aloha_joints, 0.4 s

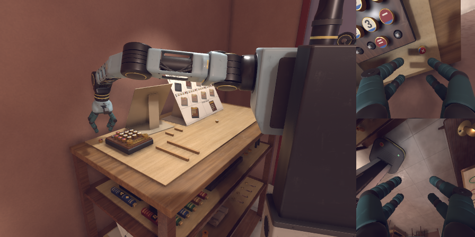R joints 122 59 -108 117 -69 99 -69, 383 -236 218, -12 -9 -99, 58 -81 0, 49, tips 19 -32 131, 19 32 131, -19 32 131, -19 -32 131. L joints 65 112 -90 67 -74 64 84, 191 768 72, 6 14 -99, -66 75 6, 41, tips 19 29 131, 19 -29 131, -19 -29 131, -19 29 131. Torso joints 744. Base. Camera -598 250 418, 92 20 -33, 21 -98 0
[1.128, 1.959, -1.571, 1.169, -1.297, 1.119, 1.466, 0.37, 0.019, 0.029, 0.131, 0.019, -0.029, 0.131, -0.019, -0.029, 0.131, -0.019, 0.029, 0.131, 2.125, 1.025, -1.887, 2.048, -1.197, 1.731, -1.204, 0.43, 0.019, -0.032, 0.131, 0.019, 0.032, 0.131, -0.019, 0.032, 0.131, -0.019, -0.032, 0.131, 0.744, 0.000, 0.000, 0.000]

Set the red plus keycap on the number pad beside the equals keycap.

[1.053, 2.039, -1.631, 1.297, -1.362, 0.881, 2.139, 0.37, 0.019, 0.029, 0.131, 0.019, -0.029, 0.131, -0.019, -0.029, 0.131, -0.019, 0.029, 0.131, 2.124, 1.022, -1.888, 2.045, -1.197, 1.731, -1.203, 0.43, 0.019, -0.032, 0.131, 0.019, 0.032, 0.131, -0.019, 0.032, 0.131, -0.019, -0.032, 0.131, 0.744, 0.000, 0.000, -0.001]
